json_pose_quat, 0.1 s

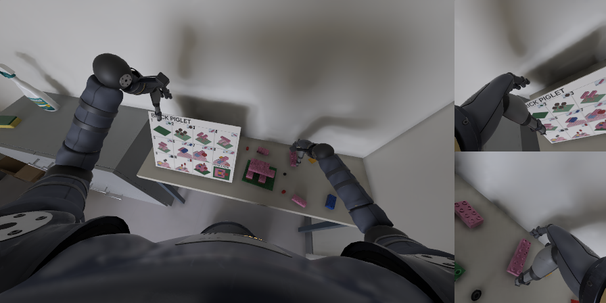R 556 -323 813, 0 0 -100, 100 -5 0, 96, tips 15 -12 123, 24 106 124, 7 107 125, -10 40 66, -21 39 60. L 535 282 1110, 0 0 -100, -100 0 0, 96, tips 15 12 123, 21 -106 124, 4 -106 125, -13 -107 122, -28 -104 102. Base. Camera 118 6 1508, 52 5 -85, 9 -100 0
{"right": {"position": [0.556, -0.323, 0.813], "rotation": [0.000, 0.726, 0.688, 0.003], "gripper": 0.096, "thumb": [0.015, -0.012, 0.123], "index": [0.024, 0.106, 0.124], "middle": [0.007, 0.107, 0.125], "ring": [-0.010, 0.040, 0.066], "little": [-0.021, 0.039, 0.060]}, "left": {"position": [0.535, 0.282, 1.110], "rotation": [0.000, 0.707, -0.707, 0.000], "gripper": 0.096, "thumb": [0.015, 0.012, 0.123], "index": [0.021, -0.106, 0.124], "middle": [0.004, -0.106, 0.125], "ring": [-0.013, -0.107, 0.122], "little": [-0.028, -0.104, 0.102]}, "base": [0.000, 0.000, 0.000]}

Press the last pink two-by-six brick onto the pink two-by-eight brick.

{"right": {"position": [0.557, -0.322, 0.802], "rotation": [0.001, 0.726, 0.688, -0.004], "middle": [0.006, 0.107, 0.125]}}
